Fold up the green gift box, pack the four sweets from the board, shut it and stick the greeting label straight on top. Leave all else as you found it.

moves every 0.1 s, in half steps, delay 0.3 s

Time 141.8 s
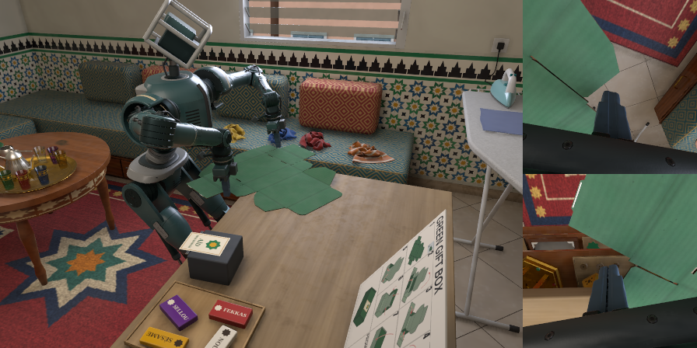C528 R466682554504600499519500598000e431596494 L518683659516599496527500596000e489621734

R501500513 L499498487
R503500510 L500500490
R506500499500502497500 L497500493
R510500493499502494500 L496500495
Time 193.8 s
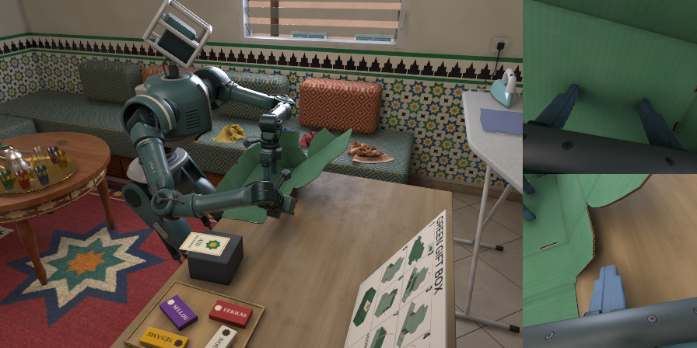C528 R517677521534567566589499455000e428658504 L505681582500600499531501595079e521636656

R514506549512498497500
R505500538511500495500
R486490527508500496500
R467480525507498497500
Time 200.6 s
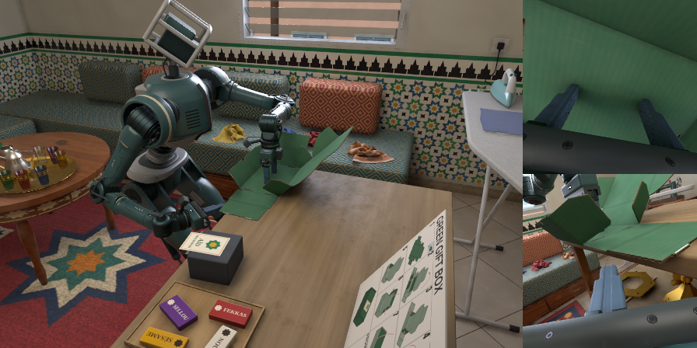C528 R464687545587500550550500413000e356679562 L506681582501600499532501595080e521635656

R493486510492492514500
R491476513488484521500
R490470517484480523500
R499466519484474518500
R506464522487470515500
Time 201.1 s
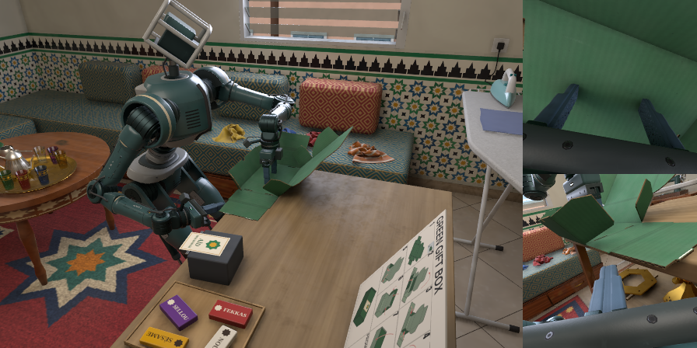C528 R463685546585505552552500415000e354677559 L506681582501600499532501595080e521635656

R513464519489468515500
R515466521489470512500
R519474521491474509500
R528480520493480507500
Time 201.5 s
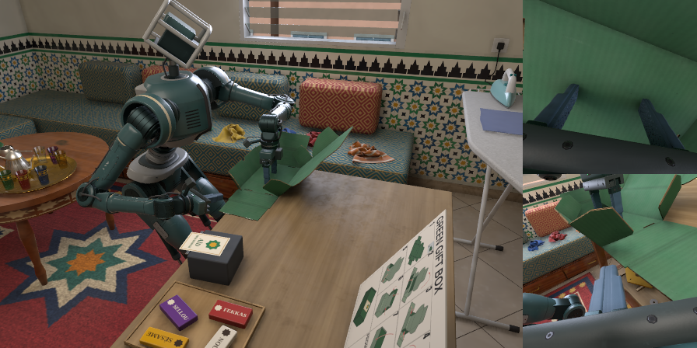C528 R462678550573522565567499426000e353673543 L506681582501600499532501595080e521635656

R540484516496486505500
R551482515498490503500
R556480515
R555480520
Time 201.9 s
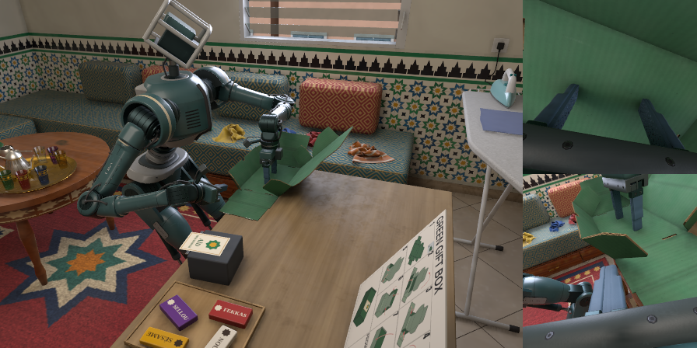C528 R466672555557532575580500440000e363672526 L506681582501600499532501595080e521635656

R550488533e556518494
R542492545e549522503
R525498550e535518510
R514502545
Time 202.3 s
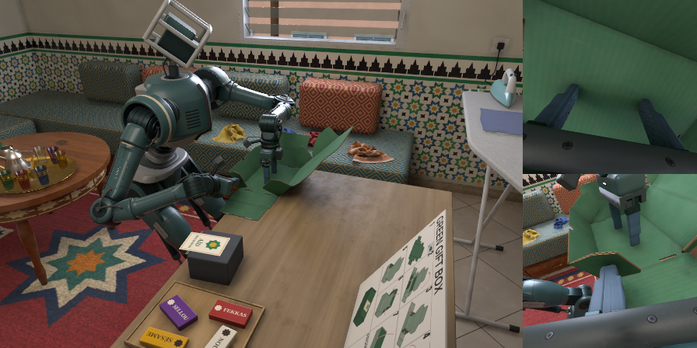C528 R477668559553534578583500444000e377673517 L506681582501600499532501595080e521635656

R507504527
R503502507
R498498476500500500500
R491494451
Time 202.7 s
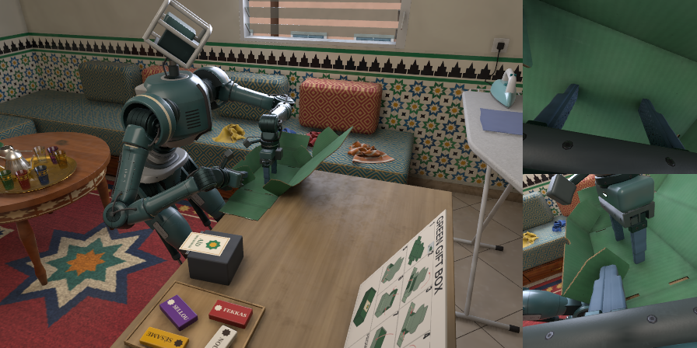C528 R483668567553534578582500443000e384677519 L506681582501600499532501595080e521635656

R482496440500502500500
R471500445501504498500
R466504461502512497500
R463508476506520495500
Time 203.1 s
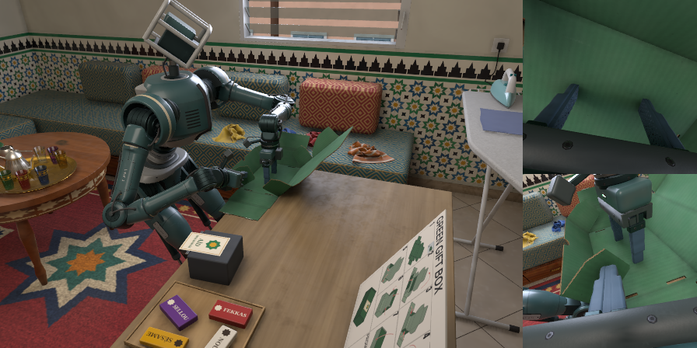C528 R482667565553534577582500443000e383676518 L506681582501600499532501595080e521635656

R459510485510528493500
R456514486511532491500
R459516488510532490500
R467520491507528490500
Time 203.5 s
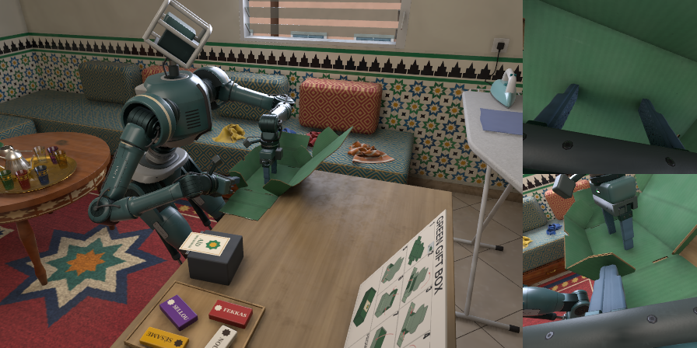C528 R475667556560531573577499437000e371673521 L506681582501600499532501595080e521635656

R476530492507526490500
R486540495509522487500
R496554499512522484500
R500564503513522482500
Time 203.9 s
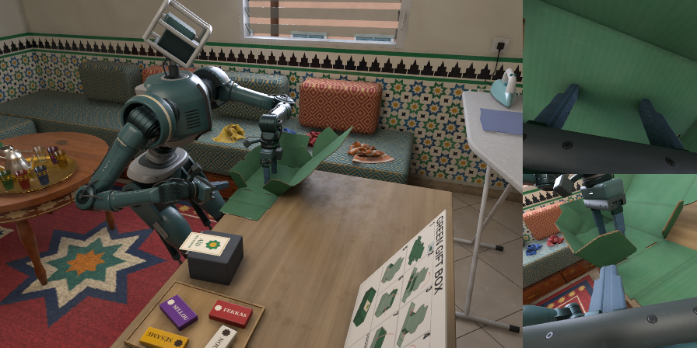C528 R466670554577521560561499421000e353672541 L506681582501600499532501595080e521635656

R502560504510520483500
R502548504508516486500
R503526502505510494500
R502510501501504498500
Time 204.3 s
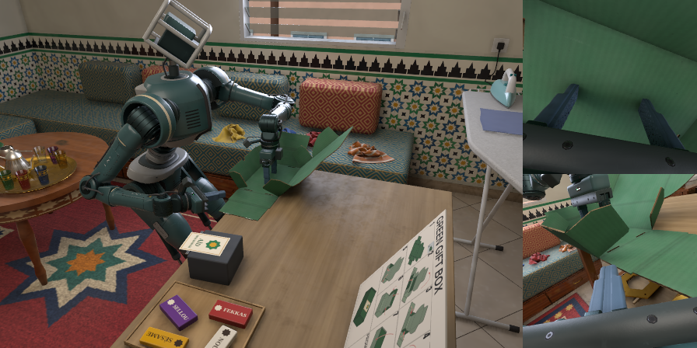C528 R465680553588508547547500412000e350674563 L506681582501600499532501595080e521635656

R501502498500500500500
hold
R504500498
R519502491
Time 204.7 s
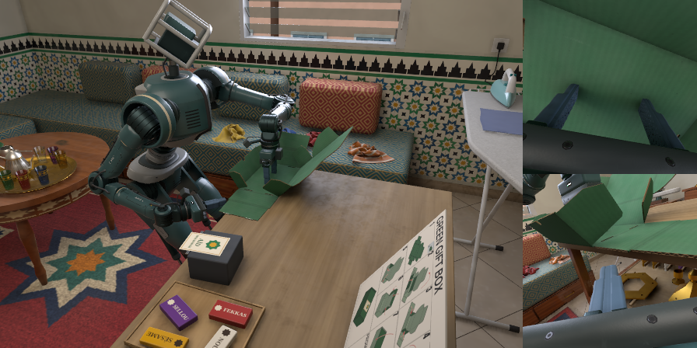C528 R465687554592500539539500408000e352675573 L506681582501600499532501595080e521635656

R536500484
R542500479
R538498481
R527486487499498504500e516512474
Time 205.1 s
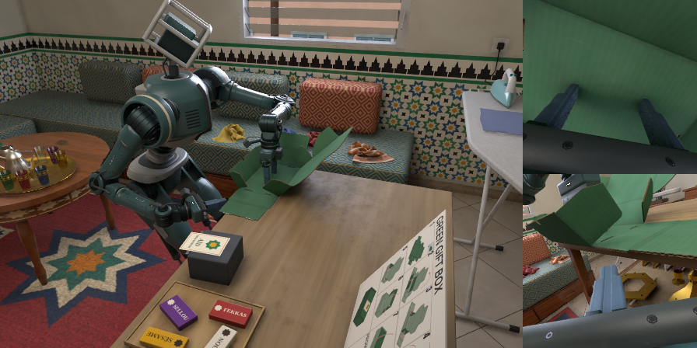C528 R466687553592500540540500408000e353676571 L506681582501600499532501595080e521635656

R512472494497496508500
R506460499495494511500
R503454502494490515500
R505454506492484514500
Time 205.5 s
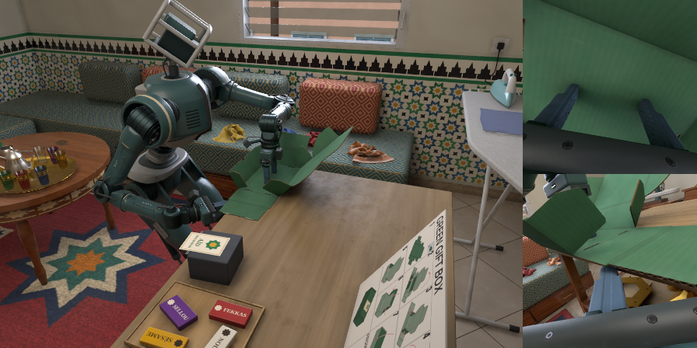C528 R473686550591501540540500409000e358680565 L506681582501600499532501595080e521635656

R507462510495478511500
R510466517494470508500
R514466525494462508500
R518466533493460510500
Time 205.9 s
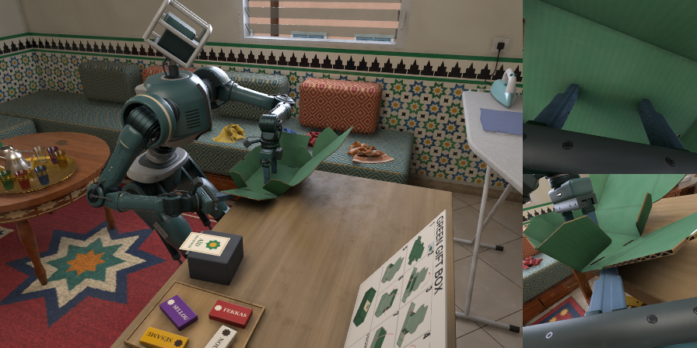C528 R474677551587512547547500412000e357678553 L506681582501600499532501595080e521635656

R519472538493462510500
R522480545491466509500
R522488548489468509500
R520496541489476509500
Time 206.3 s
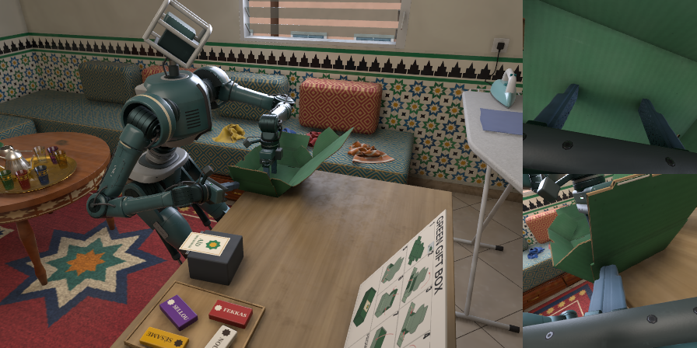C528 R477670556572520566568500427000e366678533 L506681582501600499532501595080e521635656

R515502531490482507500
R510502517
R504502505
R497504488504508498500
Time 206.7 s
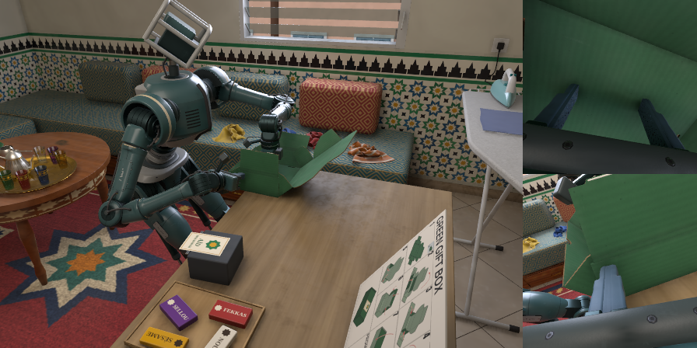C528 R481667565554531579583500444000e381677520 L506681582501600499532501595080e521635656

R490504473509518494500
R481506462513524492500
R472512460514528491500e418506562
R463516466511528491500e415502574
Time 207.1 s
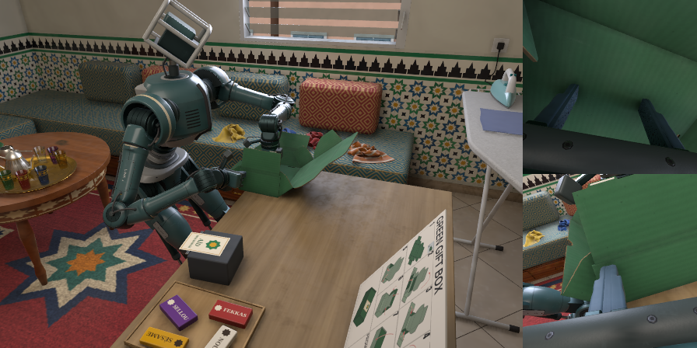C528 R481667566551532579584500446000e383676519 L506681582501600499532501595080e521635656

R455520473507526493500 L499520502
R449520485504520495500 L499510502502506501500
R447516494502514494500 L503500500502514501500
R462504502499502492500 L510496497503516500500
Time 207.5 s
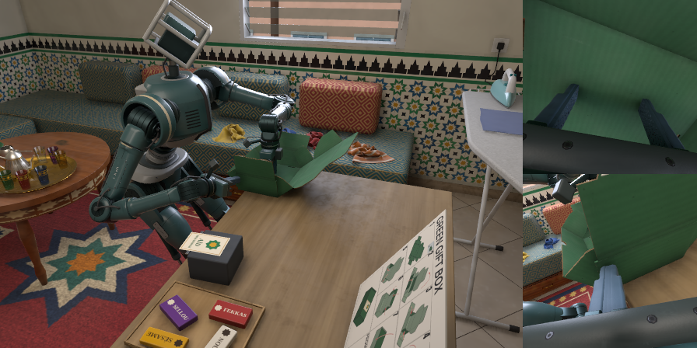C528 R475668558567522571573501431000e367677530 L506681582501600499532501595080e521635656

R478492504495492486500 L521492491501512498500
R492480504490480480500 L544492480500506500500
R498470506486472475500 L561496473
R503462507483464468500 L558504475
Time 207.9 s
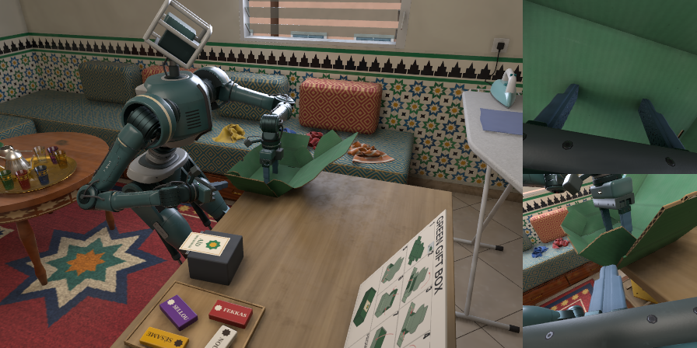C528 R466671557574517565566498425000e354674543 L506680582500600500539500592080e521635655

R501458508481460464500 L540510482e499490484
R501458508481460464500 L529512484
R503464507482464467500 L527510483
R510470500481472472500 L540510472
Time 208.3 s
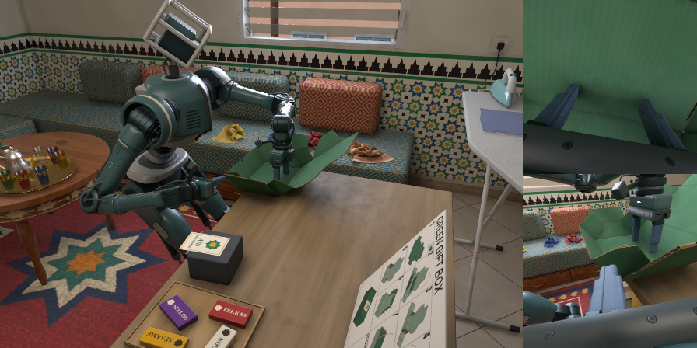C528 R465665558564511576577479439000e360676537 L517680577500600500541500591080e521633652

R521476495477478474500 L556508459
R540480489470484473500 L567508452
R558480485464488472500 L567508452
R568480480458490470500 L562508456502500497500
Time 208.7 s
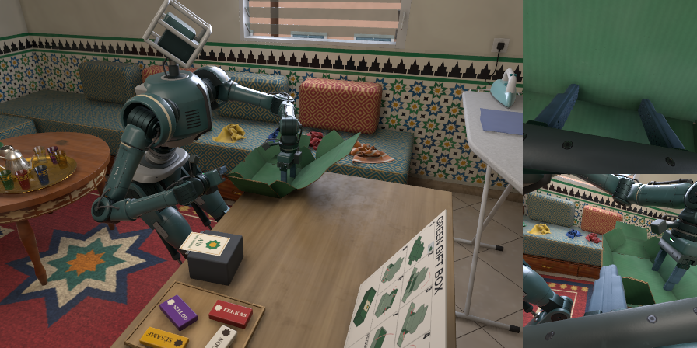C528 R465657559544510589581453465000e373678527 L523680573499600499541501591080e520631648

R574480477455490467500 L554506460502500497461
R568484477455492470500 L535494476
R557488482454494474540 L516478494
R547494487454496479540 L503450512
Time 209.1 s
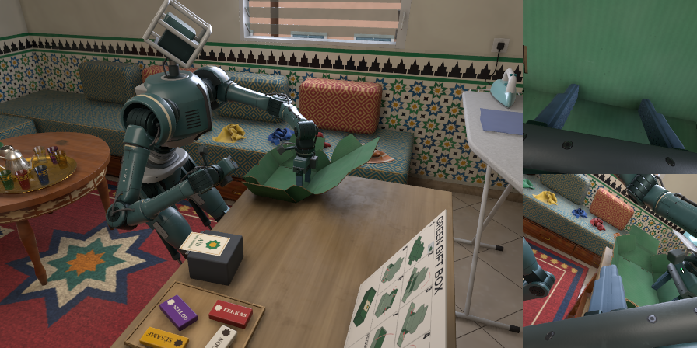C528 R476653557538524589571431488000e390676515 L536681563499600500541501591080e516629636

R537500487451498482540 L499430526
R530508489449500485540 L506424539e524462545
R524512490446502486539 L514426549
R521514491442502488500e534470480 L529434563
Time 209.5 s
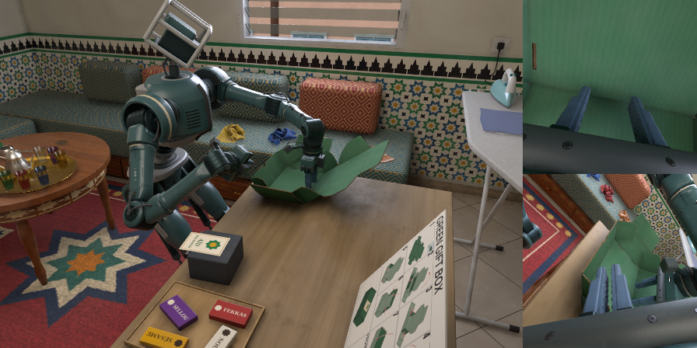C528 R488650553540546579556419518011e405669507 L541676561500600500541500591047e515625632

R521514491439502488500e539472484 L537444571
R523512489438502487500e543470489 L546456577499500504500
R523510489439502486500e541472490 L548466574499500509500
R522508486441502487500e543474494 L546488565496498516500
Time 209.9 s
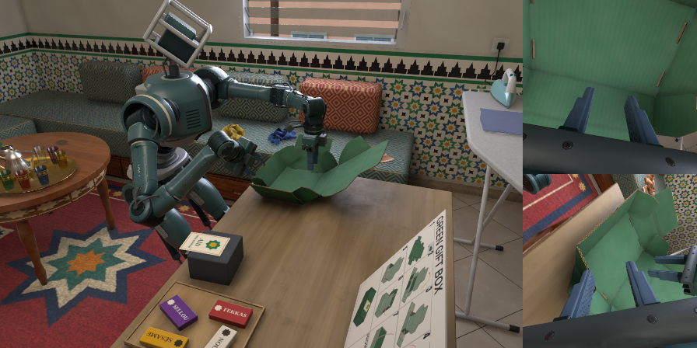C528 R494652550546568557548427548047e413662502 L544661571501600500541500591041e520618642

R522508486441502487500e546476501 L545502554494498523500
R524506488438502487500e548478505 L539512545495498524500
R523504489439502488500e547468499 L529512531496500519500
R521502488445502487500e540454492 L516508516496500512500
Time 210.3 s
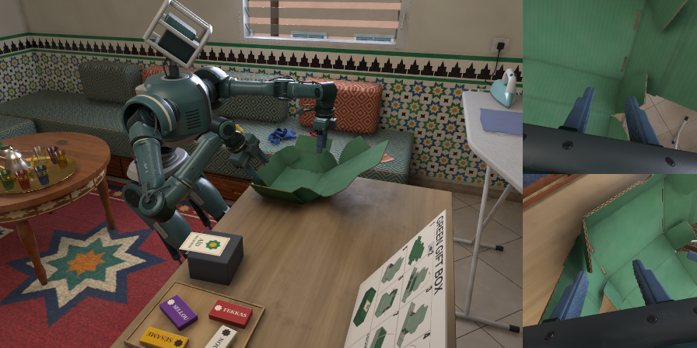C528 R499655548554581522543451576059e422656500 L553654586495600498541504591041e523616653

R518500488451502489500e535448489 L505504506
R511502491461502492500e526454491
R508502496475502494500e519464494
R504502498e510478497
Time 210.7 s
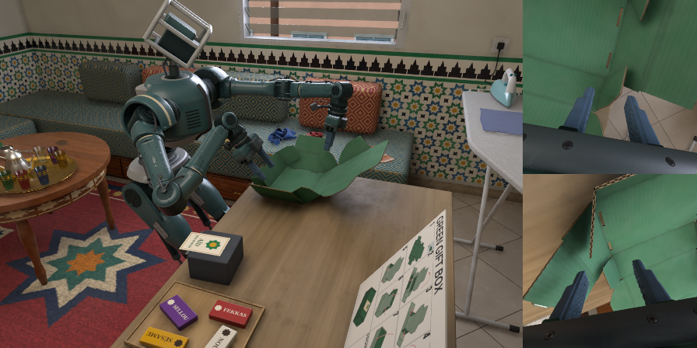C528 R503656545561578486541483590059e431649500 L560655593481598494539513591041e523616653

R501500498497500500500
hold
hold
hold
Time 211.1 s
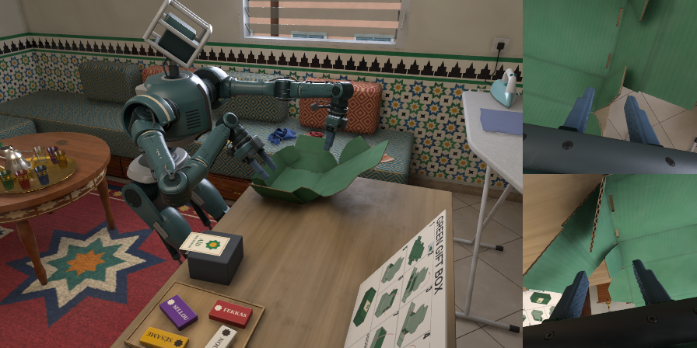C528 R505656544565570470542500591059e436641498 L560656593480598494539513591041e523616653

hold
L500498500
R499500502
hold
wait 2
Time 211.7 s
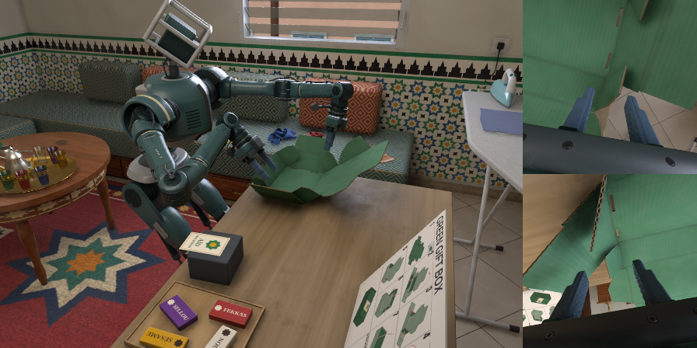C528 R505656544564571471542500591059e436641498 L560656593481598494539513591041e523616653

L498522496503500507503
L497544493505500514500
L499554492507500515500
L500546493506500512491
